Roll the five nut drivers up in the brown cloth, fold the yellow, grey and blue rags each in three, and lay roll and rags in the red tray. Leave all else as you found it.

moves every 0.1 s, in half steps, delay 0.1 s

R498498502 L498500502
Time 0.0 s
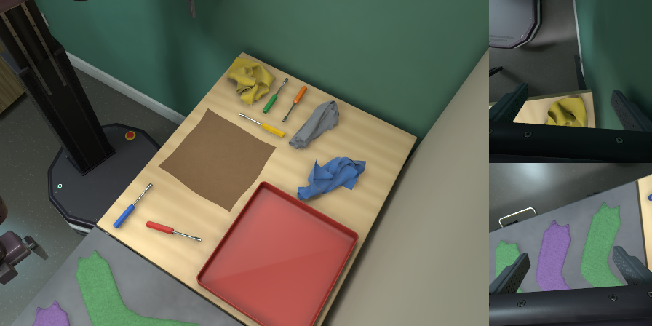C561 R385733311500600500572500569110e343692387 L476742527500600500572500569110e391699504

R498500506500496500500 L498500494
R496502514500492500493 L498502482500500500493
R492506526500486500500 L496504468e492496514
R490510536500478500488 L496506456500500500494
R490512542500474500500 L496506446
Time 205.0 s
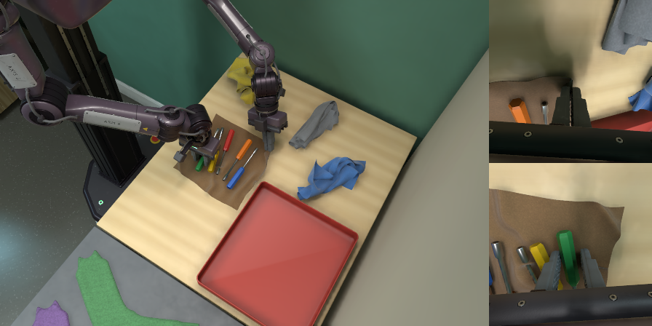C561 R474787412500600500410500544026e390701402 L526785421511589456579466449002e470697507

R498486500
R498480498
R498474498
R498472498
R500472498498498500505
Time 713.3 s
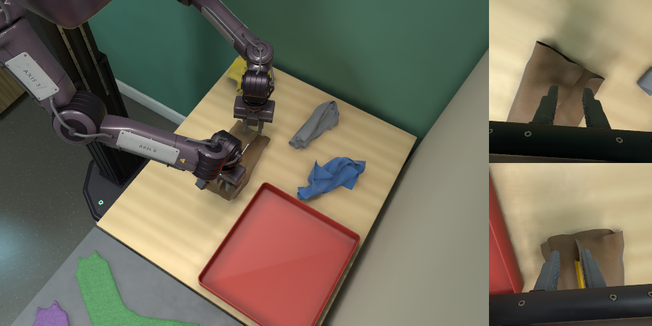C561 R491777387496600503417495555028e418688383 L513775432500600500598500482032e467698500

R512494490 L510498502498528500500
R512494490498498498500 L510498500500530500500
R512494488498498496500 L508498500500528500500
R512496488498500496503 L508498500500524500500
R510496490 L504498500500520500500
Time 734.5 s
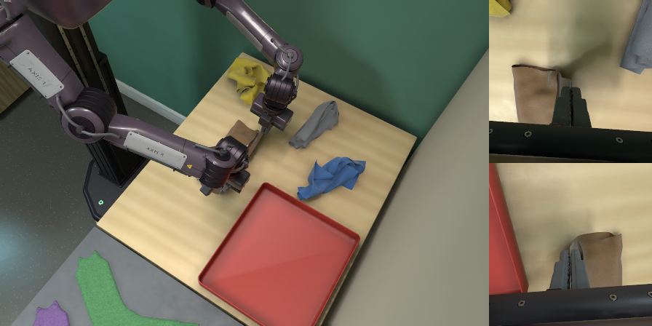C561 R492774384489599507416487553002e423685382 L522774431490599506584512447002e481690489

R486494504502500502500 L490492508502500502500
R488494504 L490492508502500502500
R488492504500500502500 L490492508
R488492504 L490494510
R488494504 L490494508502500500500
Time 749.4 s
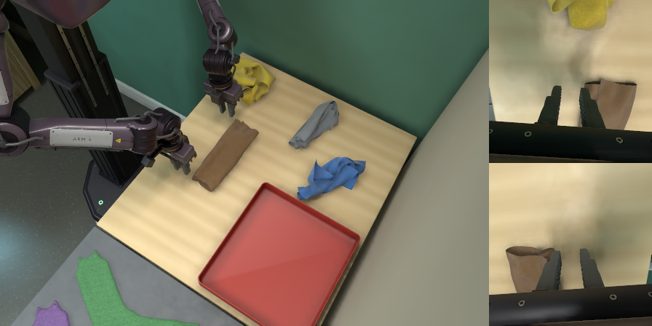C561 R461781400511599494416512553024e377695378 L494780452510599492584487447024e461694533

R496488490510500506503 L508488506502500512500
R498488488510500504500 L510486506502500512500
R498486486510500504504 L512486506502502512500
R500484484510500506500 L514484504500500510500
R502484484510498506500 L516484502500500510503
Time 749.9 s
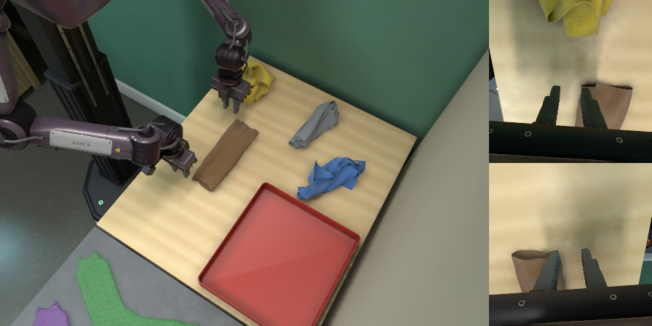C561 R461777397506600503416503554028e378697383 L497777453499600493585497447027e457697527

R504484482508500506500 L518484502502500510500
R504484484508500504500 L518484500502500510500
R504488486506500504500 L512488500500500508500
R502490490504500502500 L508490500500500504500
R500494496
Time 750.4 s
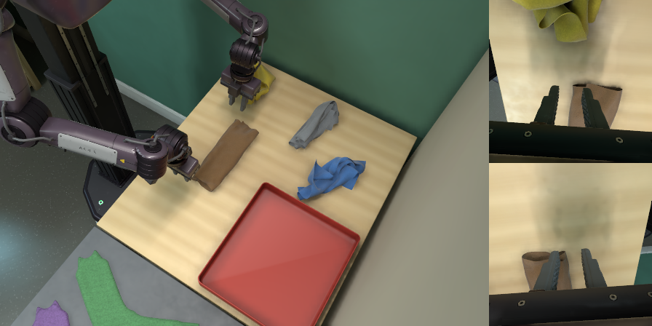C561 R463774392502599511416496554028e384698387 L501774453491599493585504447030e457699518

L500496500
hold
hold
hold
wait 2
R500500500 L500500500
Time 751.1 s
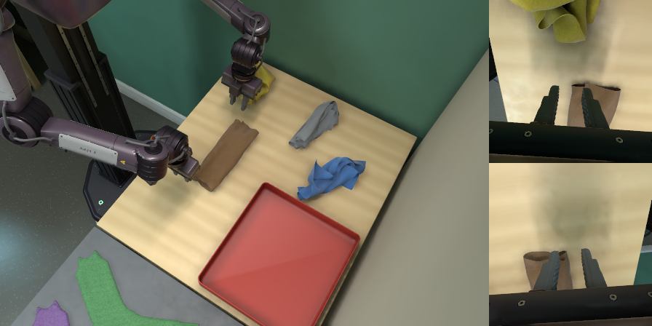C561 R463773392502599511416495554028e384698387 L501773453491599494585504447030e458699516

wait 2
R498498500
hold
R498498500500500500503
R500500502 L500500498
R504500502498500500506 L500500496500500500505
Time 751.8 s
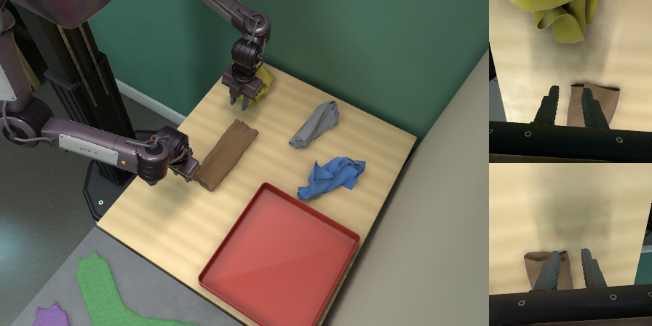C561 R463773392502599511416495554028e385698387 L502773453491599494585504447030e458699516

R508502504 L500500492
R512502506498500500507 L500502488502500498508
R514502506496500500500 L502502486502500496500
R516502504496500498503 L502502484500502496512
R514502506 L502502486500502496500
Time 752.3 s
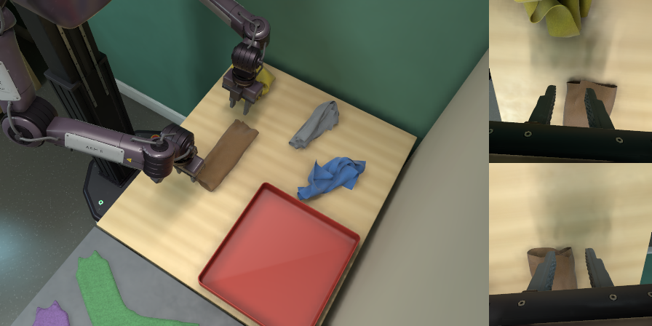C561 R466774393502600509416497554042e387698387 L503774450492600495585504447042e459699515

R514502506496500500504 L500504486500500496504
R516502506 L500504486
R516502506498500498503 L500502486502500498503
R514502506496500498500 L502502484502500496500
R512502504 L500502486
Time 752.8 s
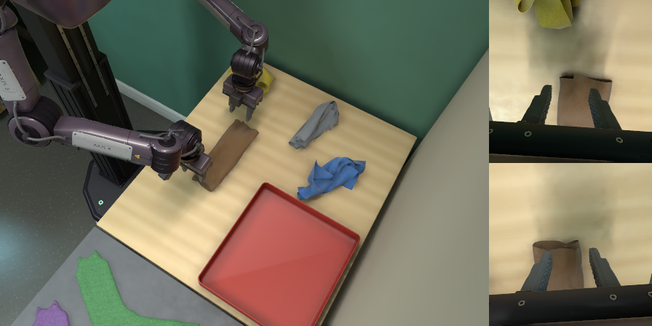C561 R471775394502600506416499554049e390698386 L503775446495600496584502446049e461699514

R510500504 L500500492500500498500
R506500504 L500500494
L500500496500500498500
R498498502498500500500
hold
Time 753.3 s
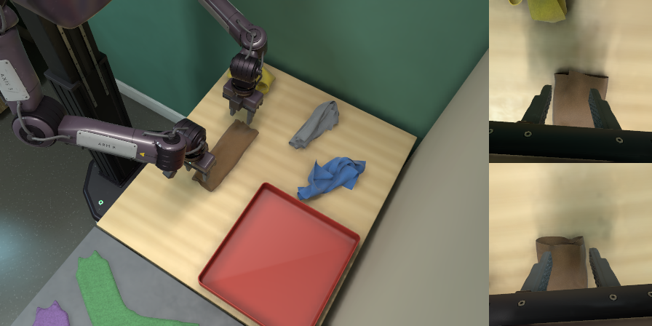C561 R473776395502600505416499554049e392698386 L504776444497600496584501446049e463699513

hold
L498498502
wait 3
R498502502 L498502500
R498504504 L498506500500500500497
R496506506498500500500 L500508500502500498500
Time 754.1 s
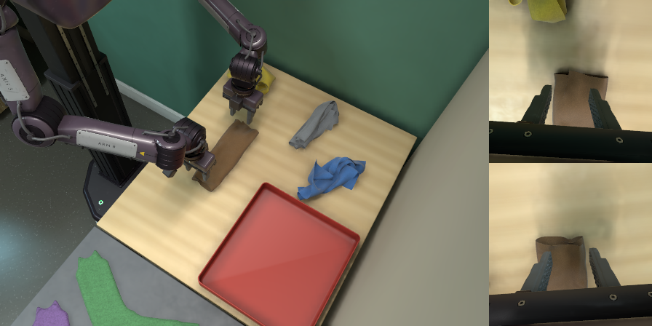C561 R473776395502600504416500554049e392698386 L504776444497600496584500446049e463699513

R496506510498500500496 L502510498
R496508510498500502500 L502512498502500498500
R496510510498500502493 L500514500502500498500
R496510508496500500500 L500514500502500498493
R496510506496500500500 L500514500502500498490
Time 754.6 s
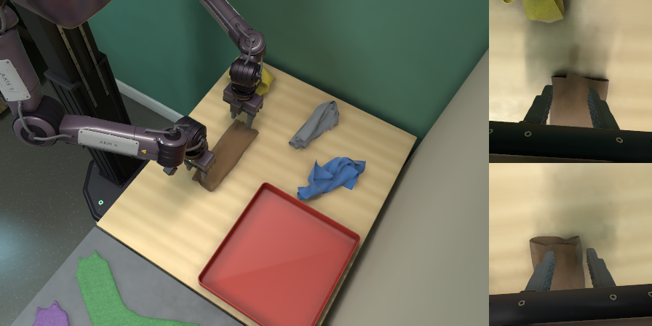C561 R472778398501600503416499554042e393698386 L504779443498600498584500446046e465698513

R496510504 L500512500502500498500
R498512504498498502500 L498512500502500498500
R498514502 L498512500
R498514502500500500500 L498512500
R498516500 L498512500
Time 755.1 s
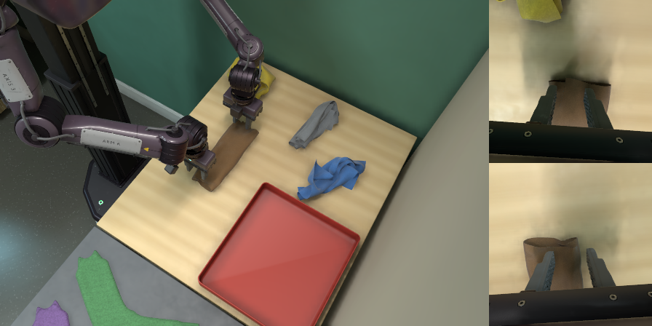C561 R472782399500600500415500553042e394697386 L505784443499600500584500446036e467698513

R498516500 L498512500
R498512500 L498510500
R498508500 L498506500
hold
L498500502
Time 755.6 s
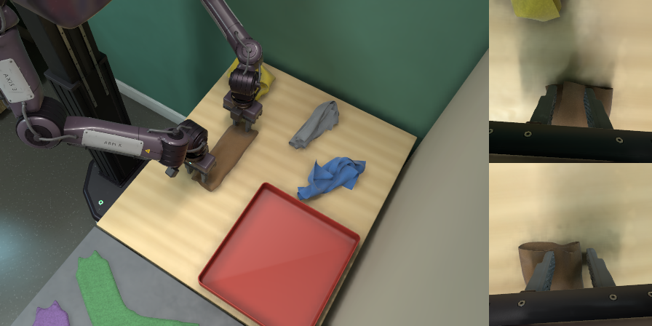C561 R472786399500600500415500553042e394697385 L505787443499600500584500446036e468697512

R498498500500500500496 L498498502500500498497
R498500500
L500500500500500500500
L500500500500500500508
hold
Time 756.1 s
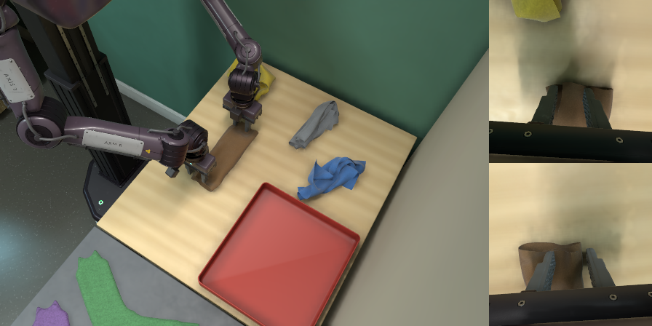C561 R472786399500600500415500553037e395697385 L505787443500600500584500446033e468697513

hold
R500498500 L498498500500500500497
L500498500
R502498498500500500495 L502498498500500500494
R502500498 L504498498
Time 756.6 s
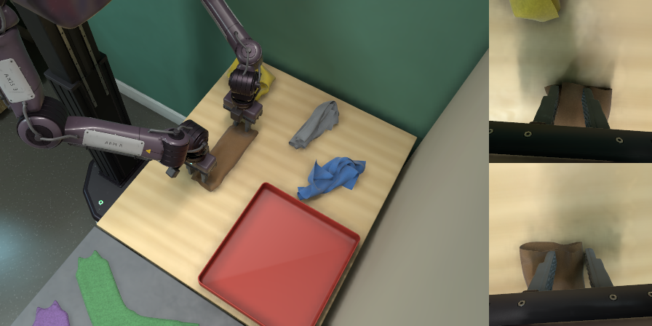C561 R472786398500600500415500553038e395697385 L505787443500600500584500446028e468697512

R502500498500500498492 L504498498500500500497
R502500498 L502498498
R500498498500500500490 L500498496500500500497
R500496500 L500496498
R500492500500500500496 L502494498500500500497
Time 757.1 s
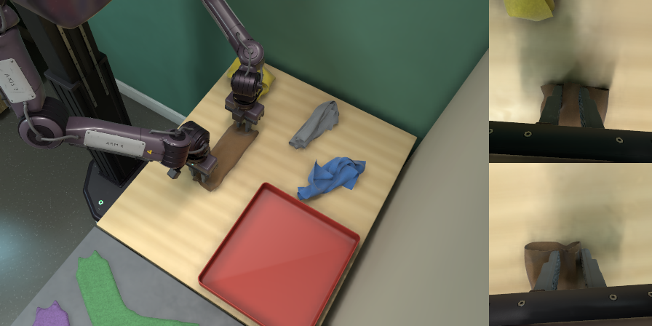C561 R473786398500600500415500553028e396697385 L506787442500600500584500446022e469697511

R500490500 L502494498
R498492500500500500497 L500494498500500500497
R498494500 L500494500
R500494500500500500497
L500496500
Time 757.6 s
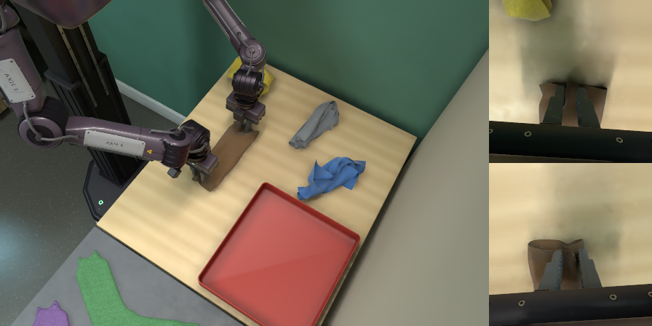C561 R474784398500600500415500553017e396697385 L507786442500600500584500446016e469697510

R502496498500500500497
L500498498
R502498498
hold
L498498502
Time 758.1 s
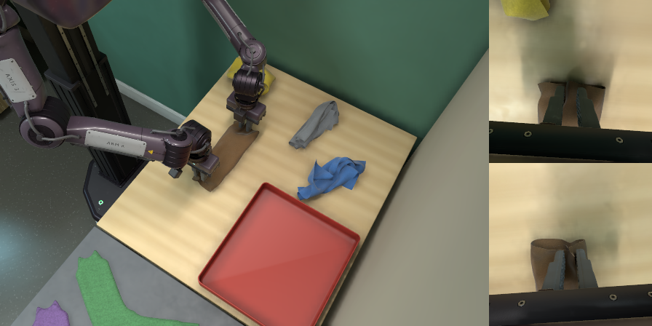C561 R475784397500600501415500553015e396697385 L507785441500600500584500446016e469697510

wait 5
R500498500
hold
hold
hold
R498500500 L500500500
L500502500
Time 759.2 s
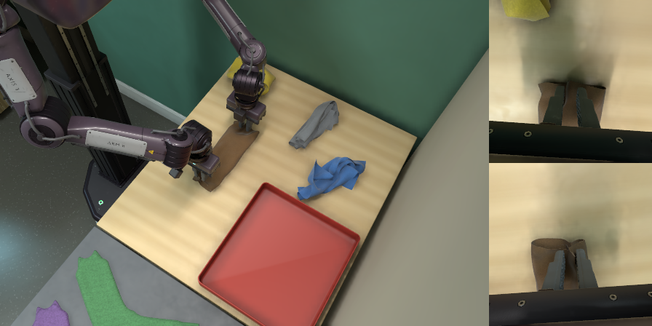C561 R475784397500600501415500553015e397697385 L507785441500600500584500446016e469697510

R498502500 L500502500
R498502500498502500500 L500504500
R498502500 L498504500
R498500500500500500493 L498502500500500498492
L496500502
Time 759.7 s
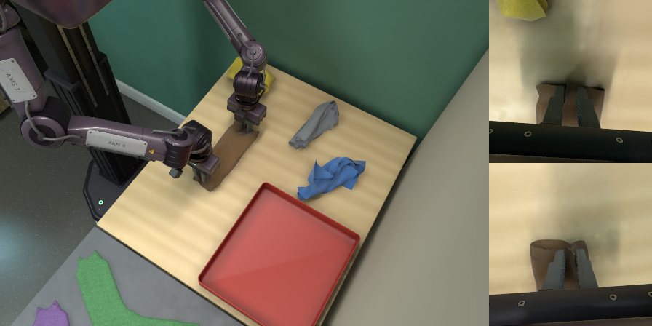C561 R475785397500600500416500554015e397697385 L508786441500600500584500446016e469697510

R498498502500500500493 L494500504500500500492
hold
R496500502500500500495 L496498502
L496498502500500500495
hold
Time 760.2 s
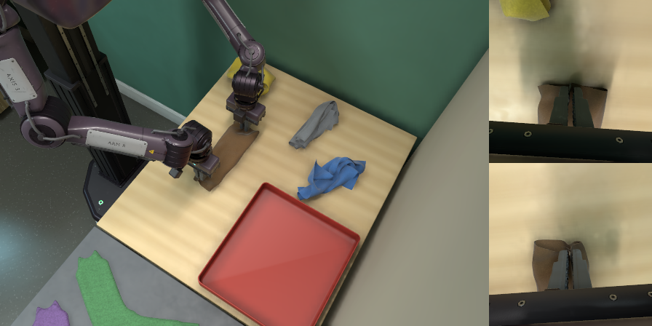C561 R475785397500600500416500554005e397697385 L507787442500600500584500446005e469697510

hold
hold
hold
hold
hold
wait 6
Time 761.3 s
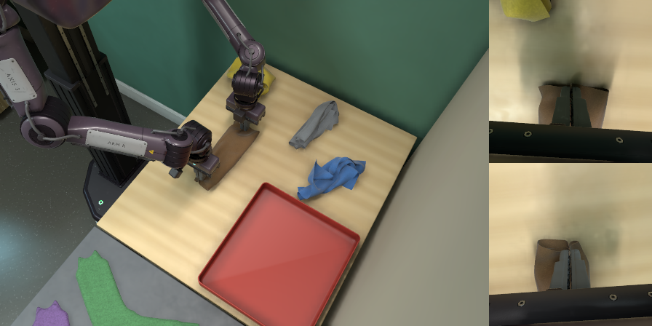C561 R474785397500600500416500554002e397697385 L507787442500600500584500446002e469697511

R498498500 L498496500
R498496500 L500494500
R498492500 L500492498
R498490498 L500490498
R500490498 L500488500
R500490500 L500488500
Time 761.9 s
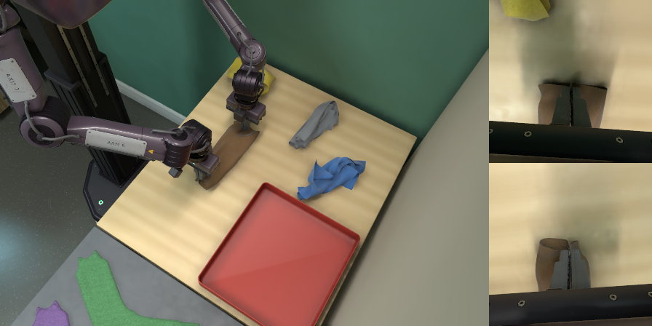C561 R474783397500600500416500554002e396697385 L507785441500600500584500446002e469697510

R500488500 L500488500
R500488498 L498488500
R500488498 L498488500
R500490500 L500490498
R500492500 L500492498
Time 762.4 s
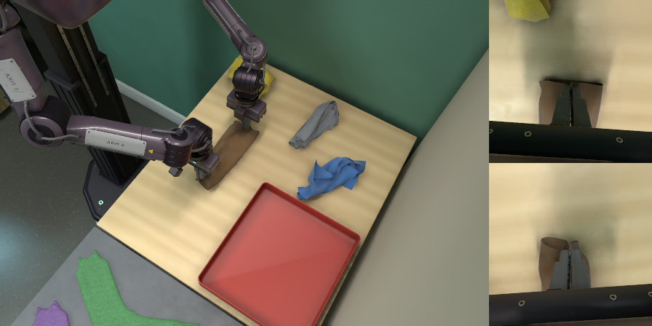C561 R475781396500600500416500554002e396697386 L508782441500600500584500446002e468697510

R498494500 L500494500
R498496500
hold
hold
hold
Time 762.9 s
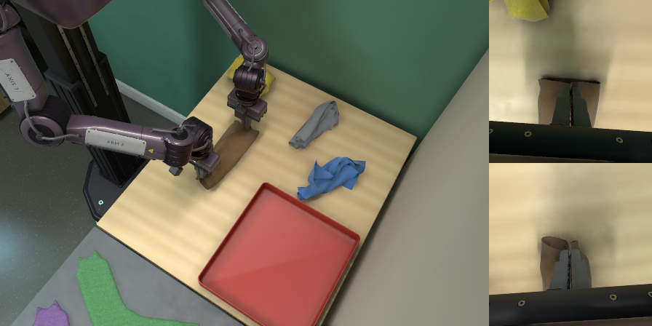C561 R475780396500600500416500554002e396697386 L508781441500600500584500446002e468697510

hold
R498498500500500498500 L496498502
hold
hold
hold
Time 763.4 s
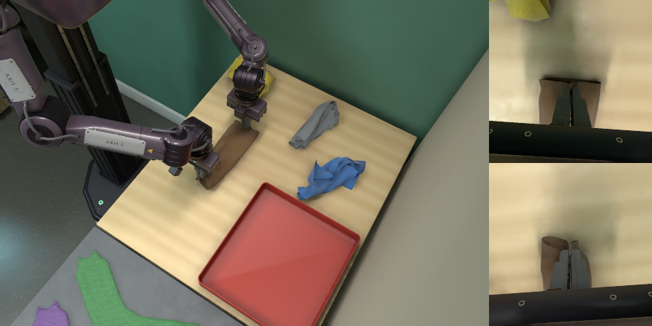C561 R475779396500600500416500554002e396697386 L508781441500600500584500446002e468697510

hold
hold
hold
hold
hold
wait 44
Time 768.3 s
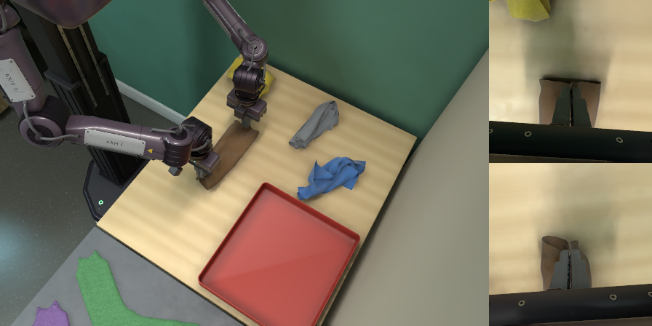C561 R475779396500600500416500554002e396697386 L508781441500600500584500446002e468697510

hold
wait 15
R498502500
R498504500
R498506500
R498508500
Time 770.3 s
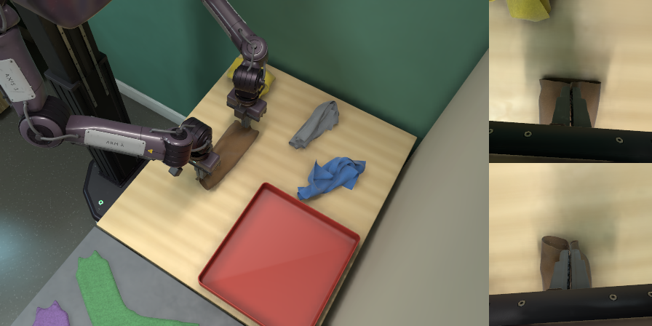C561 R475780396500600500416500554002e396697386 L508781441500600500584500446002e468697510

R496510502
R496508502
R498504500
R498502500500498500510
R498502500500498500507
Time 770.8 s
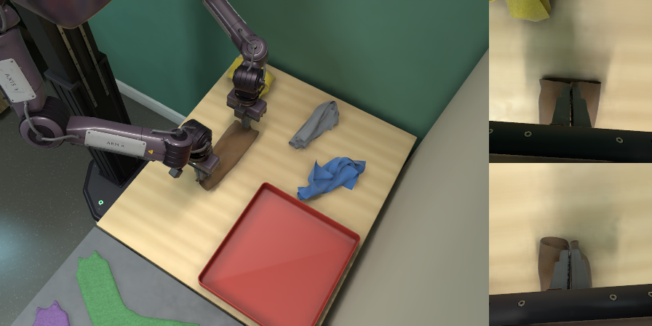C561 R475782396500600500416500554002e396697385 L508781441500600500584500446002e468697510

hold
hold
hold
hold
R498498502498500500506
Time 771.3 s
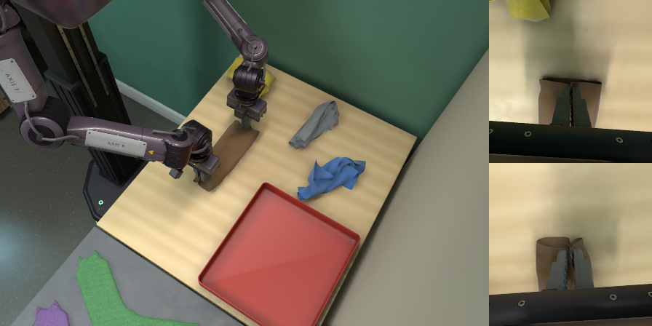C561 R475783396500600500415500553008e397697385 L508781441500600500584500446002e468697510

hold
hold
hold
hold
hold
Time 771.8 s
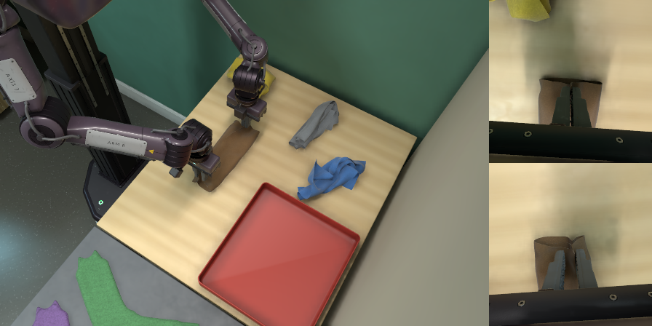C561 R475783396500600499415501553014e397697385 L508781441500600500584500446002e468697510

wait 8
R500498500
R502498498502502500500
R502500498
R504500498
R504498496
R504498496500500500493
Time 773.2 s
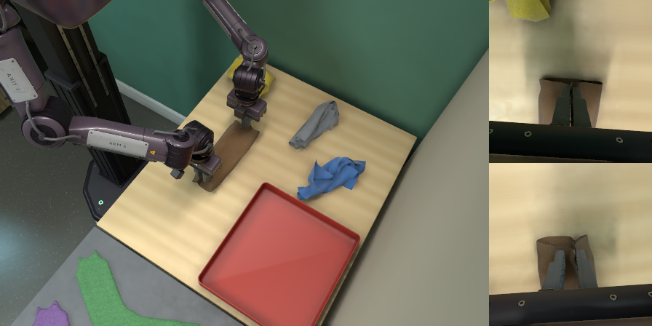C561 R476783396500600500416500554014e398696385 L508781441500600500584500446002e468697510

R504500496
R504500496500500500486
R502502498
hold
hold
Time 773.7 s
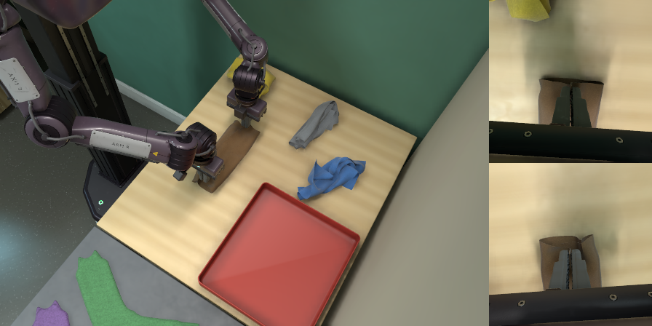C561 R478783395500600500416500554002e399696385 L508781441500600500584500446002e468697510

R498498498
hold
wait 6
R500496500 L500498500
L500496500
R500492500 L500494498
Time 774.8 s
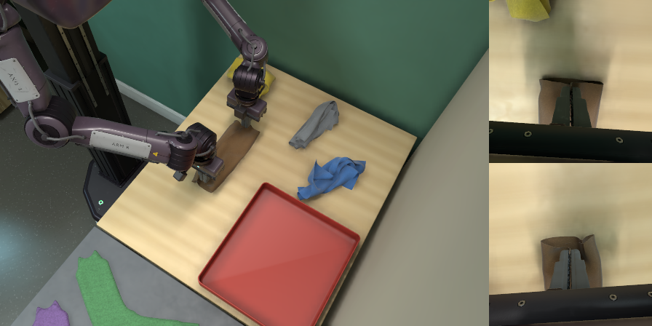C561 R478783394500600500416500554002e399696385 L508781441500600500584500446002e468697510

R502490498 L502494498
R502490498 L504492498
R502488498 L504492498
R502488498 L504492498498500500500
R502488498 L504492498
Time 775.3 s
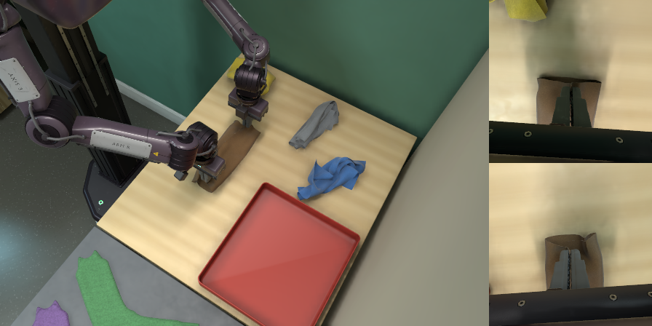C561 R479781394500600500416500554002e400696385 L509780440500600500584500446002e468697509

R502488498 L502492500
R502490498 L502494498
R500492498 L502496498
L500496498
R498496500 L498496500
